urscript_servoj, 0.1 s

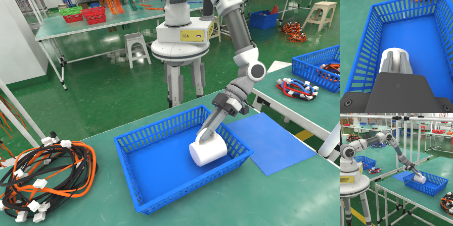R joints -35 72 10 73 92 -60 -21, 626 263 102, 69 -46 -56, -69 -66 -31, 14. Torso joints 366. Camera 1003 325 510, -71 -31 -64, -33 94 -8
servoj([-0.6064, 1.2580, 0.1664, 1.2785, 1.6027, -1.0422, -0.3612])
rq_move(211)
set_torso([0.366])

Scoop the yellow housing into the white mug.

servoj([-0.5409, 1.2019, 0.2123, 1.3270, 1.6359, -0.9670, -0.4029])
rq_move(255)
